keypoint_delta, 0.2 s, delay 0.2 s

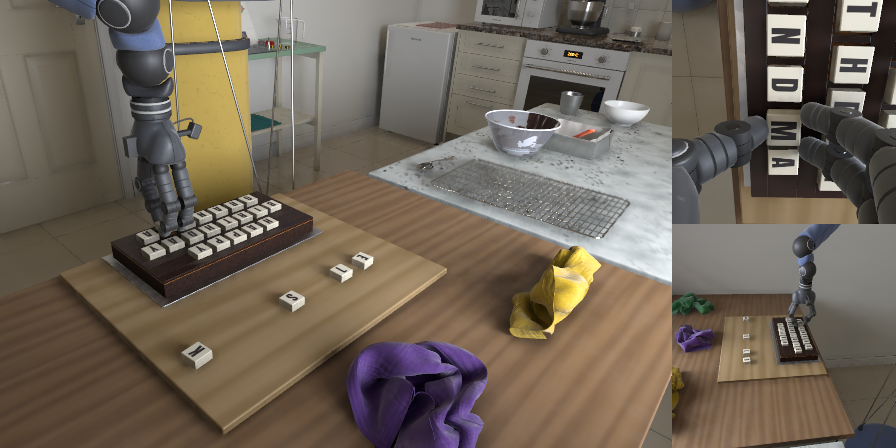R -278 401 772, 0 100 -1, 72 -1 -70, 24, tips 0 -24 177, 15 22 179, -15 23 178. Base. Camera 475, 2 46 89, 100 -4 0

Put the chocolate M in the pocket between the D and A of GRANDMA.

R501504500510500489489500510t500501500i500499500m500499500 B500500500
